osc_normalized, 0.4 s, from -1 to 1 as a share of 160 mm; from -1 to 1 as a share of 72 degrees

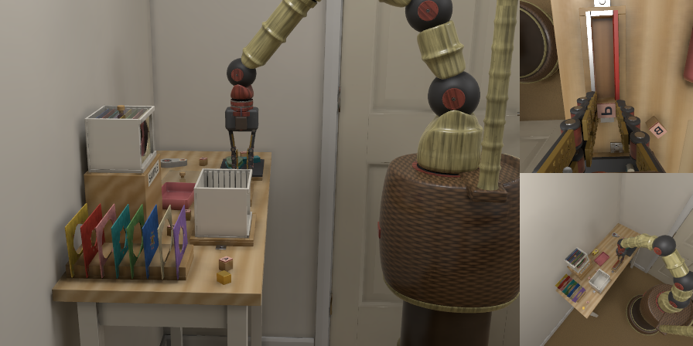R 590 -97 69, -1 0 -100, 100 8 -1, 23. Camera 351 1686 594, 10 -95 -29, -99 -11 1

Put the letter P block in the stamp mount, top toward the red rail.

[0.000, 0.000, 0.000, 0.000, 0.000, 0.000, 0.39]
